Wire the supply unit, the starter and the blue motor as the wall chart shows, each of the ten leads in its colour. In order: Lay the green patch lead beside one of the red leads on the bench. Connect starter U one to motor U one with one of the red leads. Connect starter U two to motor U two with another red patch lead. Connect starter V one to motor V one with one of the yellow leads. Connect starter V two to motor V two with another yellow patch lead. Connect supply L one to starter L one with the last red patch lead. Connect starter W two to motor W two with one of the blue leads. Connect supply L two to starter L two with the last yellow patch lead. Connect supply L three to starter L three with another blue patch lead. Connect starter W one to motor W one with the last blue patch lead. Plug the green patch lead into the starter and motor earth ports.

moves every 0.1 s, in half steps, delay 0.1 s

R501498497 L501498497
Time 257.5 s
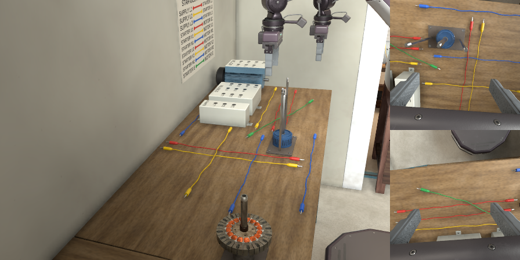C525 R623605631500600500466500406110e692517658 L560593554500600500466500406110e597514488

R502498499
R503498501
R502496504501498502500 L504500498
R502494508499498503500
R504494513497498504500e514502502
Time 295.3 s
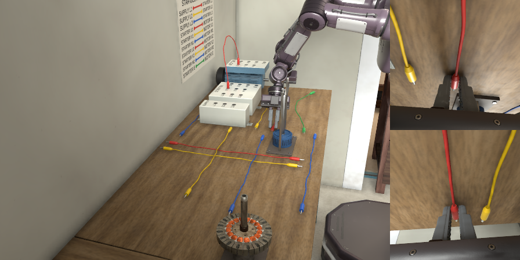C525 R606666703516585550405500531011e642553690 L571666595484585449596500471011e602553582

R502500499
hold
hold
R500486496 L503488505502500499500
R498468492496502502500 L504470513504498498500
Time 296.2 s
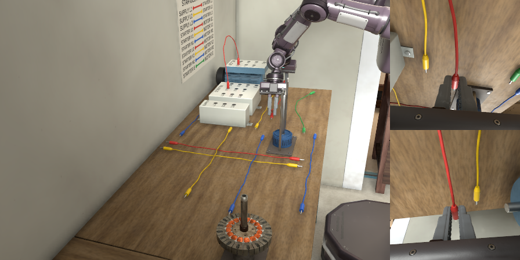C525 R604652703514592537407499538010e648545696 L571652602489591459597501477010e602545577

R492430557451530526500e609498605 L485430556542472495500
R492440562452530530500e609520591 L483440553543472497500
R492446562457530535500e608528574 L482448549545474500500
R493450559458532536500 L482452549546474502500
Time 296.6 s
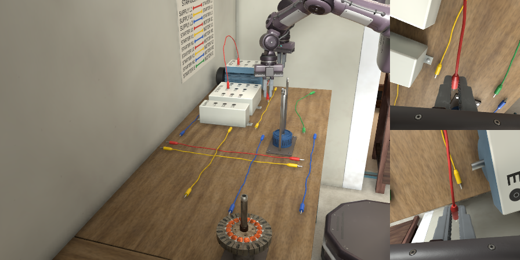C525 R602637716497600501419497558010e672542718 L568637615498599488600502498010e600538563

R489448554460532537500 L481454552546470504500
R483446551464532540500 L479454557546468507500
R475448545467534541500 L474456566546466511500
R469448537468536540500 L472458574546464513500
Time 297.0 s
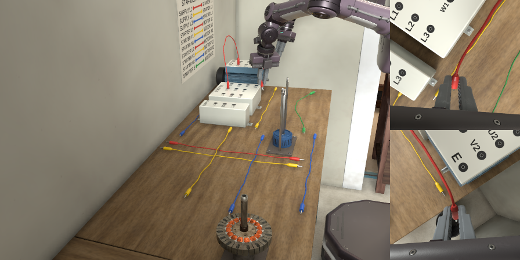C525 R599626729466591477437496577010e694549729 L563627627492597521598503522010e599539548

R461444526473538540500 L469462582545462516500
R455444513478538537500 L464466591545458520500e492524506
R446444500484536535500 L463472598542456522500
R438446486488536530500 L460476604538456524500
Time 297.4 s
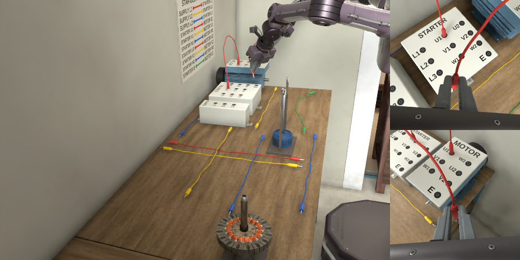C525 R589615734435572475462497592010e708556732 L555619647470583547586503551010e598543543

R432452475490536525500 L453486610535454525500
R426464467493534521500 L453500612531454527500
R428490466496530520500 L454522607527458527500
R434516470497526517500e447500497 L457542594521464525500
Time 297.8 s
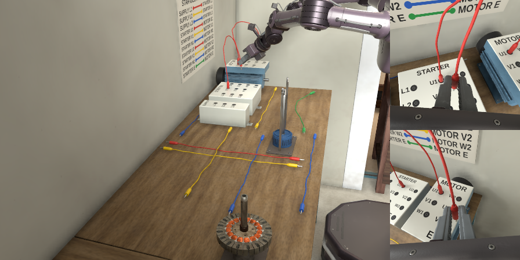C525 R574606729419557490488499599010e707558732 L545618671440563549564500577010e596550561

R450538480499518512500 L468558567512476521500
R468552485501510506500 L479564539507486514500
R484548490502506504500 L490552516
R493532495501502502500 L497532504
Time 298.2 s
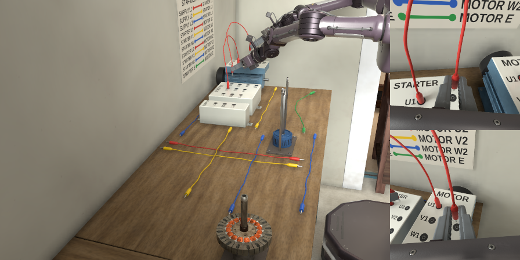C525 R564614726414551499499500600010e698560731 L538629684426551543550499586010e601564581

R500514496 L501514497
L504506498
hold
hold
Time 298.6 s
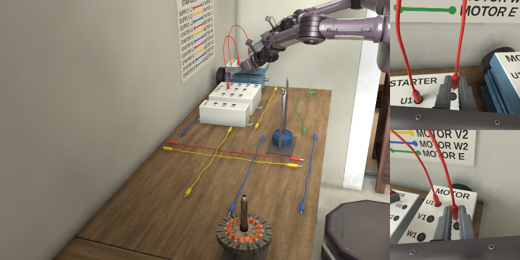C525 R563618725414550500500500600010e696561731 L537633685425550543550500587010e602567584

hold
hold
R500496496 L502498495
R502496495
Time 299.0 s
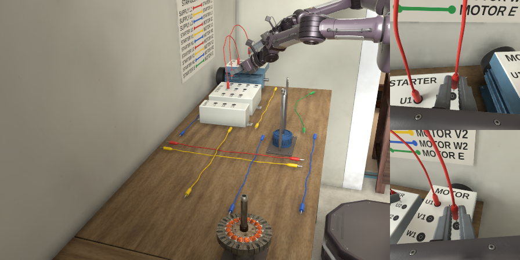C525 R563618726414551500500500600010e696561731 L537634685425550543550500586010e602567584

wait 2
R501498497
hold
R501502497 L503500496
R501506497 L503506496499500498500
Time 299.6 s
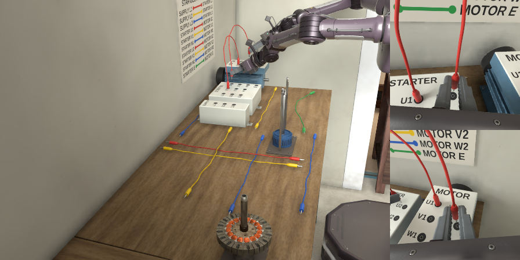C525 R563618725414551500500500600010e696561731 L537634685425550543550500587010e602567583

R501512497501500497500 L503512496
R501516497 L501516497499500498500
R501518497 L500516496
R501518497 L503516496
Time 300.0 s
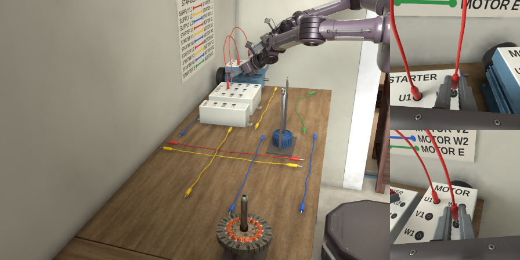C525 R563621725414552500500500600010e695562731 L537637685426552543550500587010e602568584

R501516497500500500500 L503516496
R501514497 L503516496
R503510496 L500510496
hold
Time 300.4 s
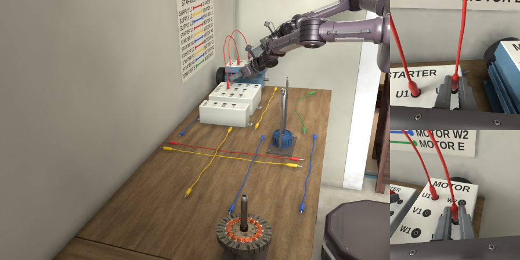C525 R563625726414551500500500600010e694563731 L537640684426551543550500587010e602570585

hold
hold
R503514496 L503514496
R503526496 L503524496
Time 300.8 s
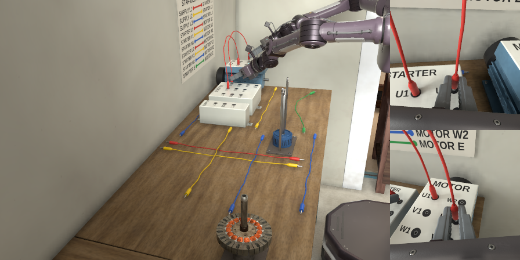C525 R563625726414551500500500600010e694563731 L537640684426551543550500587010e603571585

R505538496 L503530496
R505542497 L505528496
R505544496 L503530496
R505538496 L503532496
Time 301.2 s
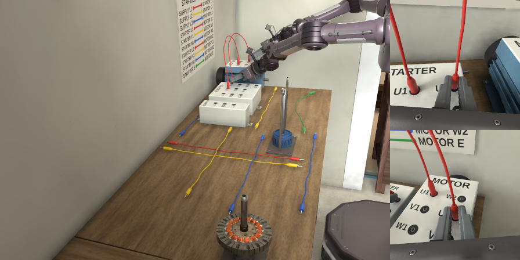C525 R563628725412548501501499600010e693565731 L537642684425549544550499587010e603573586

hold
R505536496 L505522496
R505528496 L505516496
R503518496 L503510496
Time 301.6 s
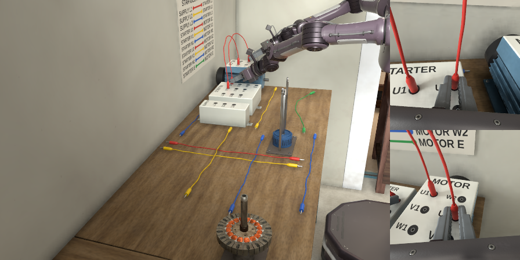C525 R563628725412548501501500600010e693566730 L537643684425549544550500587010e604574587

R503508496 L503504496
R503498496 L503498496
R503496496
hold
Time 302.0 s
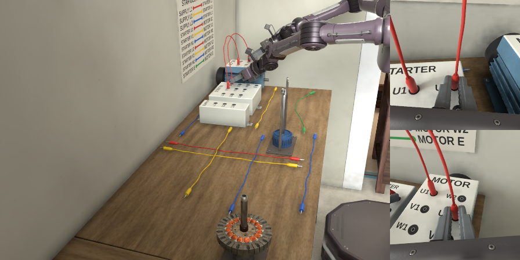C525 R563628726414551500500500600010e694565731 L537643685426551543550500587010e603573586

hold
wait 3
R503494496
hold
hold
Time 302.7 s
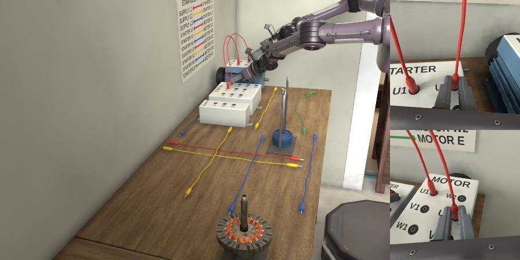C525 R563628726415552500500500600010e694564731 L537643685426552543550500587010e603572585

R503496496500500500524 L502498495500500500524
hold
R503498496 L503500496
hold
hold
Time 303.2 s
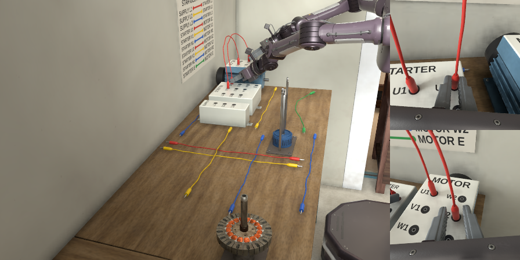C525 R563627725415552500500500600031e694564731 L537643684426552543550500586014e603572585

R504498498 L503496496
R513488498 L511486490499500498500
R524476495501496497500 L524474481498504496500
R547468486501488493500e533480504 L547462464493514490500e477452453
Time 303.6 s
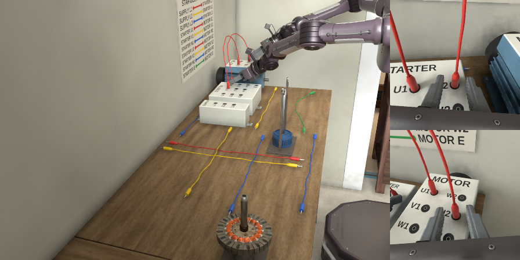C525 R564627726415552500500500600034e695564731 L538643684426552543550500586034e602571584

R564468480503482488500 L566456443486524480500e474434428
R570476475506474481500 L577460429478534473500
R569490468508468476500 L580470423472542469500
R563500469509464473500 L574480424467546469500
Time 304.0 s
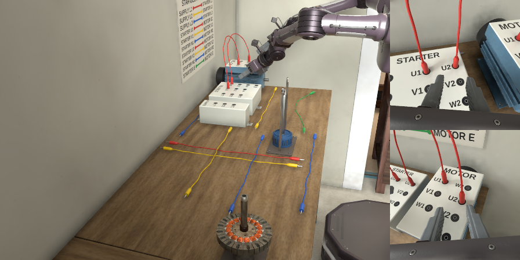C525 R576621722420560491487498599034e705560732 L551634673442565548564501577034e597558569

R555508471512462474500 L567486427464546471500
R549512474514460473500 L556492428461546475500
R546514475516458470500 L547494423458546478500
R538514477522458467500 L535498421457546481500
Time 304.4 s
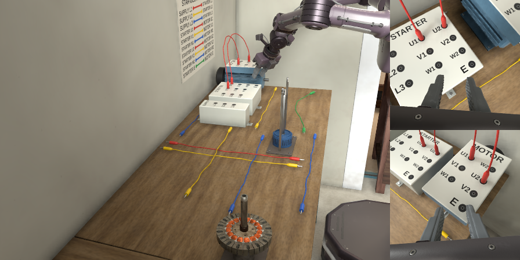C525 R588622716438575477459495591034e707558732 L565631657473586542587503550034e596548557

R531516478527456464500e420452481 L523500420456546484500e515460531
R524518481532454464500 L511504421456544488500
R520516486534454465500 L501504424457540494500
R516518488535454467500 L495508427459538498500
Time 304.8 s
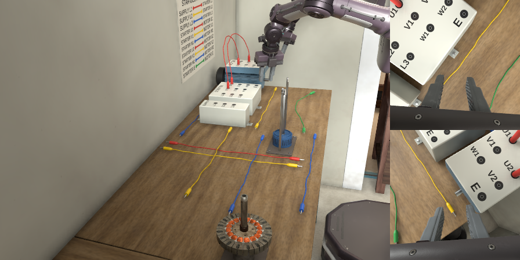C525 R595626712467592477430493571034e693549729 L570631641494598518598503517034e599539561

R510518488539456470500 L489510427462538499500
R506520490542458473500 L485510427462536501500
R505520491544458476500 L479512430462534505500
R504524489544458481500 L478518433464534509500
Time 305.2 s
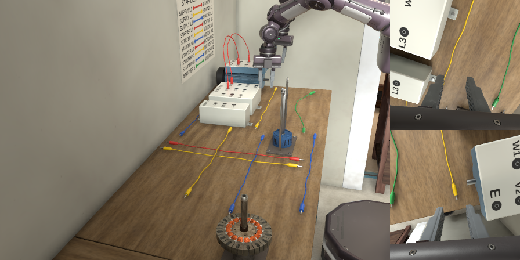C525 R597631710494600498410495542034e674540719 L568634625496599490599503488034e603535570

R502530490546458484500 L478522433465534510500
R505540491548460488500 L480532432466532512500
R504548489547462492500 L480542436469532513500
R502558490538468497500 L483554448475526512500e492542524
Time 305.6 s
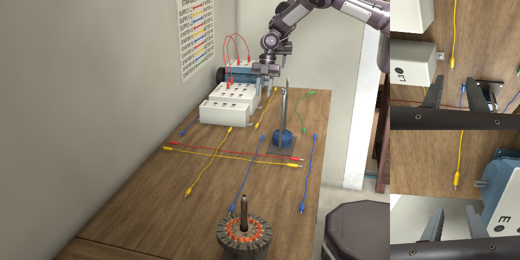C525 R598638709502595532401498510034e659538707 L563639611483593466592503462034e606535578

R501566493529476499500 L490562461480518510500e487554520
R502554495516486501500 L496552478489510505500e491546518
R503534496 L501534493e493534508
R504514498 L504514498499502503500e495522503
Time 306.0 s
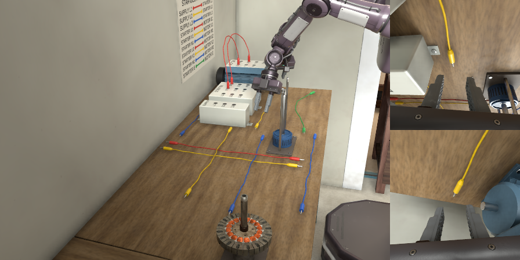C525 R597651707495585552400500491034e650543699 L560651602471585456585502448034e604543582

R504502498500500500500
hold
hold
hold
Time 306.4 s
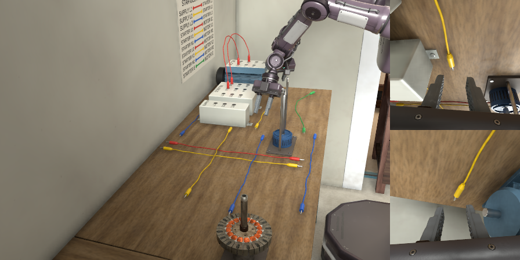C525 R598653707495585552400500491034e649545698 L560653602470585456585503447034e604545582

hold
R500500500
hold
R500500500
hold
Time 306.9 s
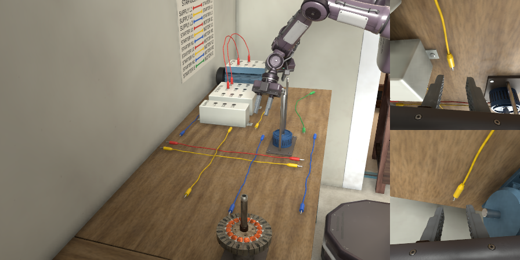C525 R598653708495585552400500491034e649545698 L560653602470585456585503447034e604545582

R502498499
hold
R502502499500502500510e496514502 L501504497500500500510
R503514501e495524504 L500514496500502500500
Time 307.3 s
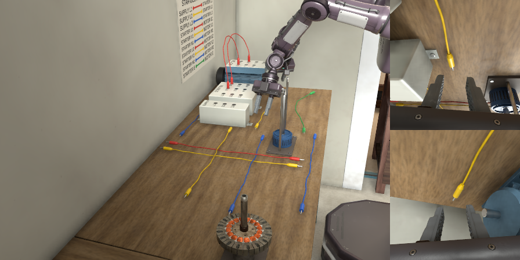C525 R597653708495585552400500491034e649545698 L560653602470585456585503447034e604545582

R503528505500504500500e494536505 L496528493500504500500e488534493
R502538508500506500500e491544504 L496538493502504499500e487542491
R501540506 L497542490500504500500e492536497
R502536504501502502500 L499536494e495536504
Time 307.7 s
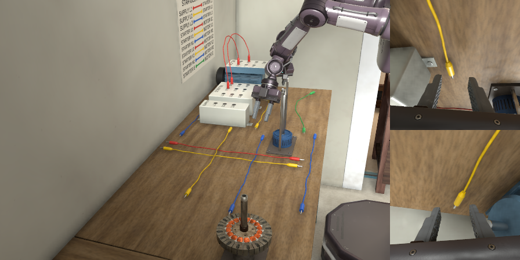C525 R597659709497585552400500494044e648552700 L559659602469585457584503446041e602550581

R503526501501502502500e496534500 L503526496500502500500e495530498
R504516498e500532504 L503516496e495526498
R504508500e499522503 L501508497e496520495
R502502499 Le499514503
